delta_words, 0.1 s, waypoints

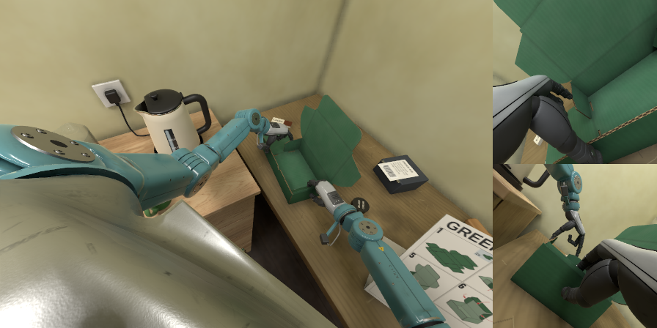R 228 607 337, -17 82 55, -24 -58 78, 9, tips 15 31 124, 15 66 125, 7 44 66. L 135 597 546, 16 98 8, -88 18 -44, 70, tips 15 10 122, 16 -107 123, 6 -43 74. Base. Head 38 53. Camera 665, 0 80 60, 100 0 0

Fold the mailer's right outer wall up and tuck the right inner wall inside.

R right 1 down 5 tipaway 0 close 9t501513496i502485496m500501498 L left 4 down 14 near 3 tipnear 2 tipleft 3 close 14t501497501i501516505m500500500 B500500500 E496500
